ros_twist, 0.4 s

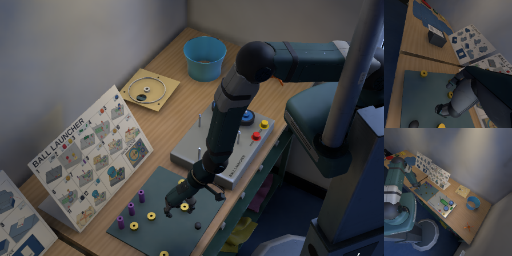R 103 526 957, 0 -1 -100, 10 99 -1, 30, tips 15 15 125, 15 78 125, 6 43 75. Base. Camera -683 785 2249, 63 -24 -74, -35 -94 0

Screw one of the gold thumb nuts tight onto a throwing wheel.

twist: {linear: {x: -0.128, y: 0.145, z: -0.083}, angular: {x: 0.01, y: 0.00, z: 0.23}}
gripper: {position: 0.030}
thumb: {thumb_x: 0.000, thumb_y: 0.000, thumb_z: 0.000}
index: {index_x: 0.000, index_y: 0.000, index_z: 0.000}
middle: {middle_x: 0.000, middle_y: 0.000, middle_z: 0.000}
cmd_vel: {linear: {x: 0.000, y: 0.000}, angular: {z: 0.000}}
